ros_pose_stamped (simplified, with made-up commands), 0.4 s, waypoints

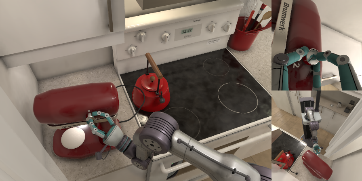R 601 -28 289, 91 -5 41, -41 -3 91, 22, tips 0 -24 123, 5 3 116, -19 11 123. Camera 283 276 958, 27 -57 -77, -90 -43 0
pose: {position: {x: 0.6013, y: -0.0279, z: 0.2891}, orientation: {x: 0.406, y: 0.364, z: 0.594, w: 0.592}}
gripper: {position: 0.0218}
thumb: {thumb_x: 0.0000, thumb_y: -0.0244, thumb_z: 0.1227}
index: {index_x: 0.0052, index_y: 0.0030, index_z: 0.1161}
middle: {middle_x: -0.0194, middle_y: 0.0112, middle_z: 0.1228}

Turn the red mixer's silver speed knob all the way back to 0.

pose: {position: {x: 0.6051, y: -0.0269, z: 0.2857}, orientation: {x: 0.380, y: 0.488, z: 0.452, w: 0.643}}
gripper: {position: 0.0063}
thumb: {thumb_x: 0.0000, thumb_y: -0.0101, thumb_z: 0.1178}
index: {index_x: 0.0057, index_y: 0.0027, index_z: 0.1163}
middle: {middle_x: -0.0051, middle_y: 0.0006, middle_z: 0.1147}
